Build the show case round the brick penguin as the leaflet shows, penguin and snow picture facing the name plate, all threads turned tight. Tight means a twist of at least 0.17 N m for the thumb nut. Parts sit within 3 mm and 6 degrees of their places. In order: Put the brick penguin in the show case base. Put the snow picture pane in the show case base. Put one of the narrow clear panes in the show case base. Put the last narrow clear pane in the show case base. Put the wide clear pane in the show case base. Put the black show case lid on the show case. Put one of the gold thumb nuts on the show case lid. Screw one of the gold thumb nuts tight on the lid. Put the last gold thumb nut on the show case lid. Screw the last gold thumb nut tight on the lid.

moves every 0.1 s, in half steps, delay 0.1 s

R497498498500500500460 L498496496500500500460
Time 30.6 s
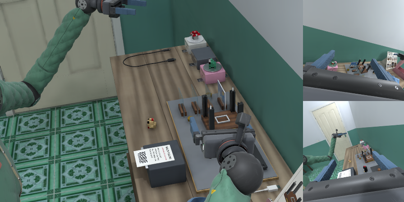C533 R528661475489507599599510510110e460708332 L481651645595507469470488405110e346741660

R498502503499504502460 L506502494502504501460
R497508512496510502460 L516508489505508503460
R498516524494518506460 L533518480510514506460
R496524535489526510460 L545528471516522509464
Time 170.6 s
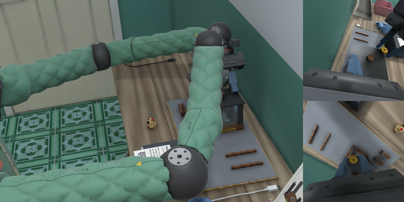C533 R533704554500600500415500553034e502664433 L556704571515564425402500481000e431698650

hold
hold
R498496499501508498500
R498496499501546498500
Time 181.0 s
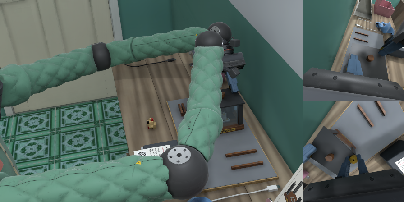C533 R533705554500600500454500411022e502663432 L556704571515564425402500481000e431698650

R497498498500606500500e500516516
R497498498500604500500
R497498498500600500500
R497498498500562500500
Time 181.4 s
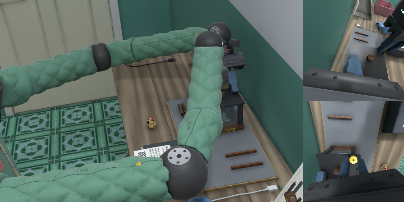C533 R533705554500600500405500468022e502664432 L556704571515564424402500481000e431699650

hold
hold
R497498498500500500500
hold
R497498498500500500511
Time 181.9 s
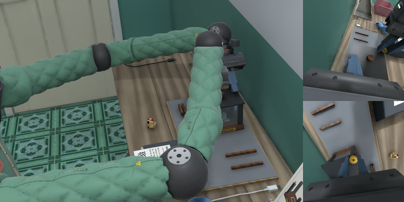C533 R533705554500600500400500496022e502664432 L556704571515564424402500481000e431699650

hold
hold
hold
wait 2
R499498497500456500500
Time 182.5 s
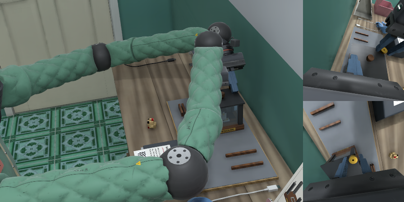C533 R533705554500600500400500496033e502664432 L556704571515564424402500481000e431699650

R499498497500412500500
R498496499500396500500
R498496499500396500500
R498496499500396500500
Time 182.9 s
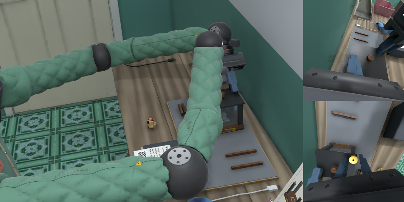C533 R533705554500600500421500439033e502664432 L556704571515564424402500481000e431699650

R499498497500394500500
R499498497501396498500
R499496497501398498500
R497496498500398500500
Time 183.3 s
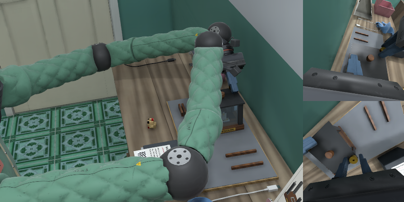C533 R533705554500600500488500401033e502664432 L556704571515564424402500481000e431699650

R497496498500398500500
R498498499500396500500
R499496497500396500500
R499496497500396500500
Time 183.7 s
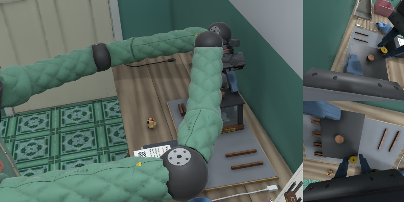C533 R533705554500600500562500422033e502664432 L556704571515564424402500481000e431699650

R499496497500398500500
R497498498500398500500
R497498498500398500500
R499496497500396500500
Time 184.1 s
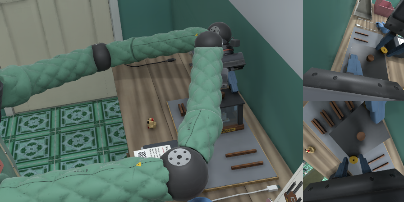C533 R533705554500600500599500487033e502664432 L556704571515564424402500481000e431699650

R499496497500394500500
R498498499500396500500
R498498499500396500500
R498496499500398500500
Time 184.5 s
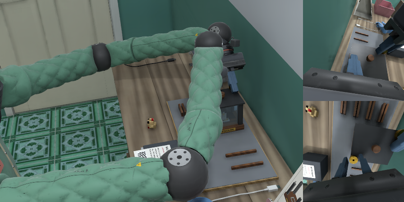C533 R533705554500600500584500554033e502665432 L556704571515564424402500481000e431699650

R498496496500396500500
R498496496500396500500
R499496497500398500500
R498498499500398500500
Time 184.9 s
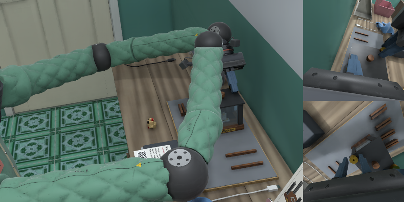C533 R533705554500600500512500599033e502665432 L556704571515564424402500481000e431699650

R498498499500396500500
R498496499500396500500
R499496497500404500500
R498496496500438500500
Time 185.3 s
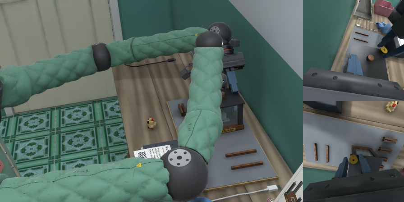C533 R533705554500600500439500579033e502665432 L556704571515564424402500481000e431699650

hold
hold
R498498499500500500484
hold
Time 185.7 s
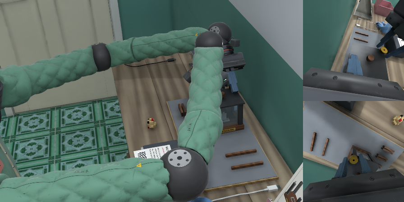C533 R533705554500600500426500567033e502665432 L556704571515564424402500481000e431699650

hold
hold
R499496497500508500500
R499496497500544500500
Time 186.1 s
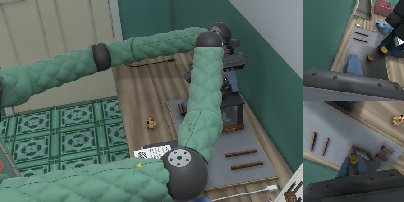C533 R533705554500600500426500568022e502665432 L556704571515564424402500481000e431699650

R499496497500582500500
R499496497500600500500
R499496497500604500500
R499496497500604500500
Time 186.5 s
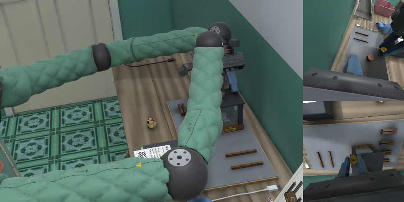C533 R533705554500600500478500598022e502665432 L556704571515564424402500481000e431699650

R499496497500602500500
R499496497500604500500
R499498497500604500500e500514516
R498498499500604500500
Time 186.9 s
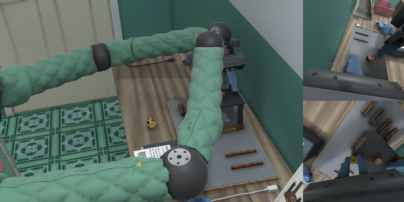C533 R533705554500600500553500585022e502664432 L556704571515564424402500481000e431699650

R498498499500604500500
R499498497500604500500
R499498497500604500500
R499498497500604500500
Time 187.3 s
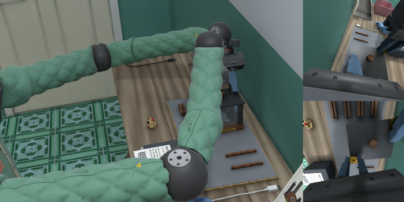C533 R533705554500600500597500523022e502665432 L556704571515564424402500481000e431699650

R499498497500604500500
R499498497500604500500
R498498499500604500500
R498498499500606500500
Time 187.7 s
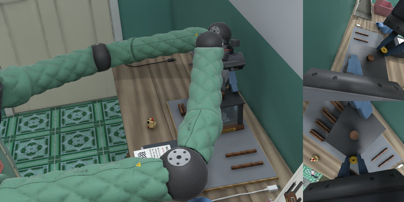C533 R533705554500600500585500447022e502665432 L556704571515564425402500481000e431699650

R497498498500604500500
R498498496500602500500
R498498496500606500500
R498498499500602500500e500514516
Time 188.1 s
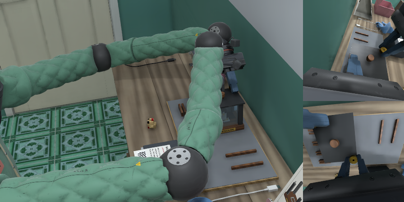C533 R533705554500600500522500402022e502664432 L556704571515564424402500481000e431699650

R498498499500602500500
R498498499500604500500
R498498499500604500500
R499498497500606500500
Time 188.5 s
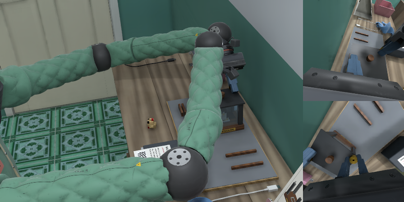C533 R533705554500600500448500415022e502664432 L556704571515564425402500481000e431699650

R499498497500606500500
R498498499500604500500
R498498499500594500500
R498498499500558500500
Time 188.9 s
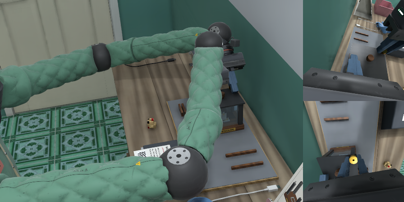C533 R533705554500600500403500477022e502664432 L556704571515564425402500481000e431699650

R498498499500520500500
R498498499500504500500
hold
hold
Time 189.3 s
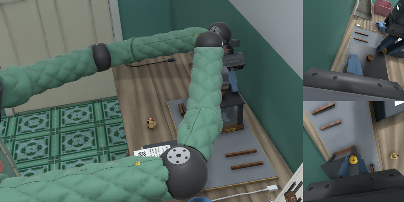C533 R533705554500600500400500495022e502664432 L556704571515564424402500481000e431699650

R498498499500498500511
hold
hold
R498496496
hold
